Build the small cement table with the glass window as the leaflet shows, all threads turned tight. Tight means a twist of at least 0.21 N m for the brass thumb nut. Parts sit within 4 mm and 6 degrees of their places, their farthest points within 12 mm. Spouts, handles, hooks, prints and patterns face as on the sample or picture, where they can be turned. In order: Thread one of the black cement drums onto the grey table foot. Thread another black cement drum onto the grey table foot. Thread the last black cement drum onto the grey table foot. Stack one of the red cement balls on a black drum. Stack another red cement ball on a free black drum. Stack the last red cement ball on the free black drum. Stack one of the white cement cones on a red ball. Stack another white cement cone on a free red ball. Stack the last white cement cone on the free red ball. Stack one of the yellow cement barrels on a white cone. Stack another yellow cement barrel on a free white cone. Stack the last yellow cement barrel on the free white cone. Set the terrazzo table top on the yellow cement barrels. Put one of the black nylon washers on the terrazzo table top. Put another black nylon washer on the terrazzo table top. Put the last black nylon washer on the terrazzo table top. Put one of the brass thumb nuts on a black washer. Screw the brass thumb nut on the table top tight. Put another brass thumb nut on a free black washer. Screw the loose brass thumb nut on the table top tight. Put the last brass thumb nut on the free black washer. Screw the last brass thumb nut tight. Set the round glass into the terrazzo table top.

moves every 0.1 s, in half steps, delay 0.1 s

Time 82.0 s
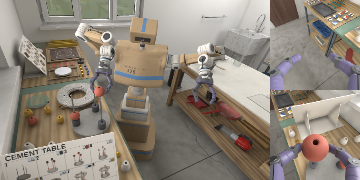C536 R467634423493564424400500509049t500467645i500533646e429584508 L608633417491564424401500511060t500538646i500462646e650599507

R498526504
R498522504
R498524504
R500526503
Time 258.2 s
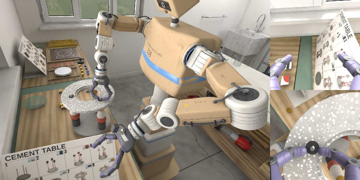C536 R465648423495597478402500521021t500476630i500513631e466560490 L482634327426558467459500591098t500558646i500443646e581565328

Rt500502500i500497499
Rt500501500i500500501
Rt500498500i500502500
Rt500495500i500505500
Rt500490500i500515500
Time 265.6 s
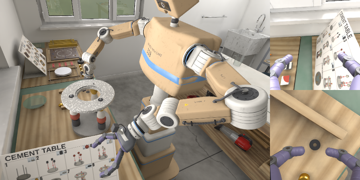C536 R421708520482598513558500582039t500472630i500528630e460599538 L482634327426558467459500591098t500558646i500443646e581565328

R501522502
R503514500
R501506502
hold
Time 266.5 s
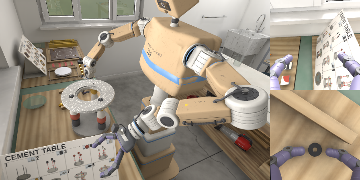C536 R421712521482598513558500582035t500475630i500527630e461601536 L482634327426558467459500591098t500558646i500443646e581565328

Rt500503501i500496501
Ri500496501
Rt500497500i500500501
Rt500500499i500496499
Rt500501499i500495499
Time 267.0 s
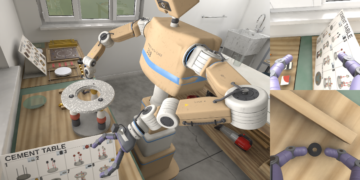C536 R421712521482598513558500582033t500476629i500525630e461602536 L482634327426558467459500591098t500558646i500443646e581565328

hold
Ri500496500
Rt500502500i500496500
hold
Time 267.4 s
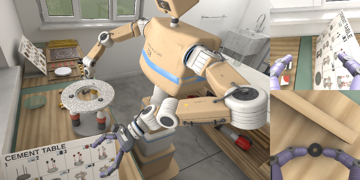C536 R421712520482598512558500582026t500478629i500521629e461602536 L482634327426558467459500591098t500558646i500443646e581565328

Rt500503500i500497500
R504494502
R504488502t500503500i500498500
R503480500500498500500i500497500
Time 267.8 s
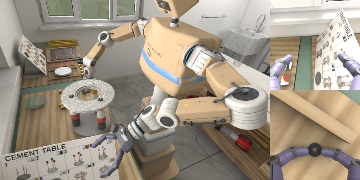C536 R421711520482598512558500582022t500480629i500519629e461601536 L482634327426558467459500591098t500558646i500443646e581565328

R504478499500496500500i500498500
R505474496500494500500
R508468494500492500500
R512450489500490500500i500497499
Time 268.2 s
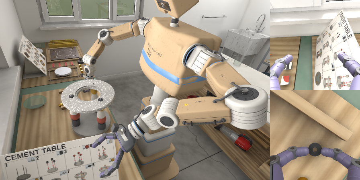C536 R422705519481598512554500584022t500481629i500519630e459597540 L482634327426558467459500591098t500558646i500443646e581565328

R517430480500484500500t500502500e485450514
R521410472502480499500
R525402467502478499500
R527396463500476500500t500503499
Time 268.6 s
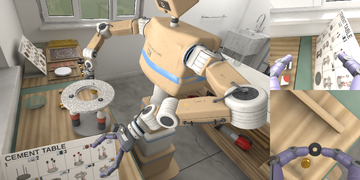C536 R426689514480597509542500591021t500481630i500519630e457585544 L482634327426558467459500591098t500558646i500443646e581565328

R527396460499476498500i500496499
R528396457500476497500i500495498
R528396454502476499500t500503498
R530402450502476499500i500494497
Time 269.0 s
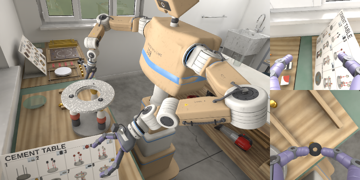C536 R431668504478597505526500597021t500481630i500519630e456572546 L482634327426558467459500591098t500558646i500443646e581565328

R532406446500474497500t500504498e496434468
R533408441500472497500e499422458
R537414435502472499500e504416445
R540424426502472499500e505432436
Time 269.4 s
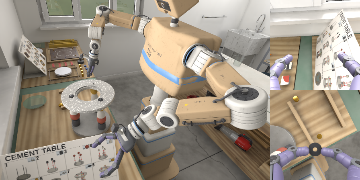C536 R438649492477597501506500600021t500481630i500519630e456557538 L482634327426558467459500591098t500558646i500443646e581565328

R542438419500474497500e507448432
R544454415499474498500t500503499i500495498e513454423
R542474416500478500500t500502499i500497499e513466420
R536488431500484500500e510486433
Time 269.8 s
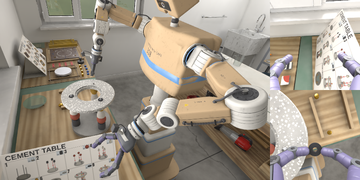C536 R447639472478597498486499599021t500481630i500519630e458547523 L482634327426558467459500591098t500558646i500443646e581565328

R524496452499490498500
R513500478
R505500494
hold
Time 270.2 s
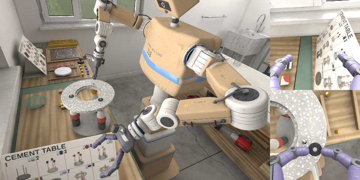C536 R450639467479598497483500599021t500481630i500519630e459546516 L482634327426558467459500591098t500558646i500443646e581565328

hold
hold
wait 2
R502498506
hold
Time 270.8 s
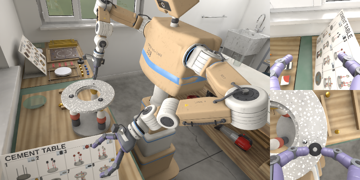C536 R450639467479598497483500599021t500481630i500519630e459547517 L482634327426558467459500591098t500558646i500443646e581565328

R501498504
hold
hold
R501500492
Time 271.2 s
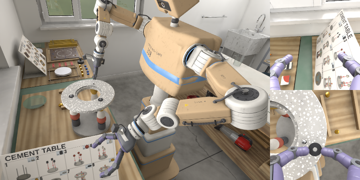C536 R450639467479598497483500599021t500481630i500519630e459547517 L482634327426558467459500591098t500558646i500443646e581565328

R500502480
R499510471
R497518470
R499520478
